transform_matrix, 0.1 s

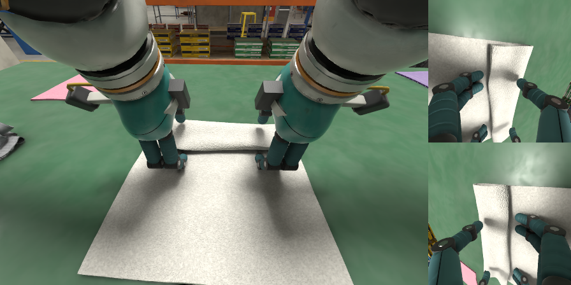R 401 -88 853, 47 3 -88, -88 0 -47, 55, tips 0 -38 145, 12 34 146, -12 35 146. L 404 62 854, 46 -6 -89, 89 -4 46, 57, tips 0 39 145, 12 -35 146, -12 -36 146. Base. Head 0 43. Camera 191 0 1038, 73 0 -68, 0 -100 0
right matrix: 0.011 -0.885 0.466 0.401 -0.999 0.005 0.033 -0.088 -0.031 -0.466 -0.884 0.853; gripper: 0.055; thumb: 0.000 -0.038 0.145; index: 0.012 0.034 0.146; middle: -0.012 0.035 0.146
left matrix: 0.059 0.887 0.459 0.404 0.998 -0.036 -0.058 0.062 -0.035 0.461 -0.887 0.854; gripper: 0.057; thumb: 0.000 0.039 0.145; index: 0.012 -0.035 0.146; middle: -0.012 -0.036 0.146
base: 0.000 0.000 0.000
head: 0.000 0.749

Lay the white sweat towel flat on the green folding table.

right matrix: 0.011 -0.884 0.468 0.411 -0.999 0.005 0.032 -0.089 -0.031 -0.468 -0.883 0.853; gripper: 0.062; thumb: 0.000 -0.039 0.145; index: 0.012 0.040 0.146; middle: -0.012 0.039 0.147
left matrix: 0.058 0.883 0.465 0.416 0.998 -0.035 -0.059 0.062 -0.035 0.468 -0.883 0.855; gripper: 0.063; index: 0.012 -0.042 0.146; middle: -0.012 -0.041 0.146
